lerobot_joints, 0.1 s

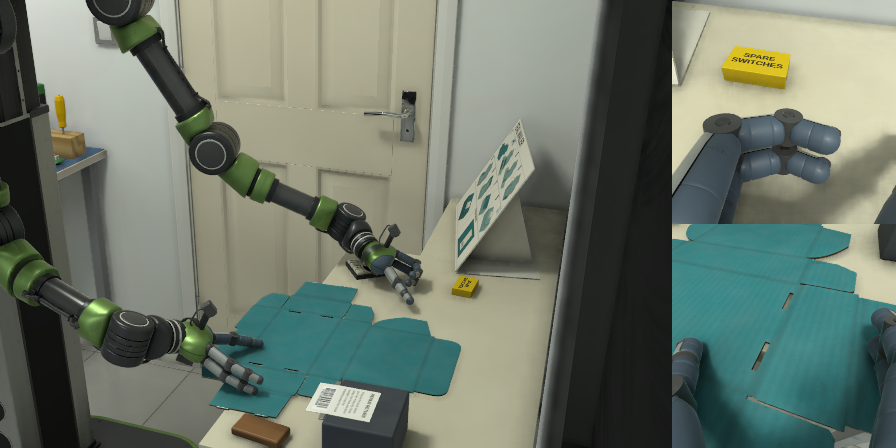R joints 10 -12 88 73 -70 5, 524 -135 798, 86 32 -40, 37 -93 7, 126, tips 0 -75 145, 12 74 147, -12 74 146. L joints 15 23 43 86 -54 -3, 752 276 801, 93 0 -37, 0 -100 0, 66, tips 0 104 126, 12 21 106, -12 21 106. Torso joints 645. Base. Camera 1027 -1195 1563, -29 88 -39, 95 32 1
{"right_j1.pos": 10.3, "right_j2.pos": -12.0, "right_j3.pos": 88.0, "right_j4.pos": 72.8, "right_j5.pos": -70.1, "right_j6.pos": 4.7, "right_grip.pos": 100, "right_thumb_x.pos": 0.0, "right_thumb_y.pos": -75.1, "right_thumb_z.pos": 145.5, "right_index_x.pos": 11.5, "right_index_y.pos": 73.7, "right_index_z.pos": 146.7, "right_middle_x.pos": -11.5, "right_middle_y.pos": 74.4, "right_middle_z.pos": 146.3, "left_j1.pos": 15.1, "left_j2.pos": 23.0, "left_j3.pos": 43.3, "left_j4.pos": 86.5, "left_j5.pos": -53.6, "left_j6.pos": -3.2, "left_grip.pos": 53, "left_thumb_x.pos": 0.0, "left_thumb_y.pos": 104.4, "left_thumb_z.pos": 125.9, "left_index_x.pos": 11.5, "left_index_y.pos": 20.8, "left_index_z.pos": 106.0, "left_middle_x.pos": -11.5, "left_middle_y.pos": 20.8, "left_middle_z.pos": 106.0, "t1.pos": 644.7, "forward.pos": 0.0, "left.pos": 0.0, "turn_left.pos": 0.0}

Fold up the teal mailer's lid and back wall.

{"right_j1.pos": 9.9, "right_j2.pos": -12.0, "right_j3.pos": 87.7, "right_j4.pos": 70.8, "right_j5.pos": -69.7, "right_j6.pos": 4.8, "right_grip.pos": 100, "right_thumb_x.pos": 0.0, "right_thumb_y.pos": -74.8, "right_thumb_z.pos": 145.6, "right_index_x.pos": 11.5, "right_index_y.pos": 73.6, "right_index_z.pos": 146.8, "right_middle_x.pos": -11.5, "right_middle_y.pos": 73.6, "right_middle_z.pos": 146.4, "left_j1.pos": 14.5, "left_j2.pos": 23.1, "left_j3.pos": 43.1, "left_j4.pos": 86.7, "left_j5.pos": -53.1, "left_j6.pos": -3.2, "left_grip.pos": 53, "left_thumb_x.pos": 0.0, "left_thumb_y.pos": 104.8, "left_thumb_z.pos": 126.2, "left_index_x.pos": 11.5, "left_index_y.pos": 20.7, "left_index_z.pos": 105.9, "left_middle_x.pos": -11.5, "left_middle_y.pos": 20.7, "left_middle_z.pos": 105.9, "t1.pos": 644.0, "forward.pos": 0.0, "left.pos": -0.1, "turn_left.pos": 0.0}
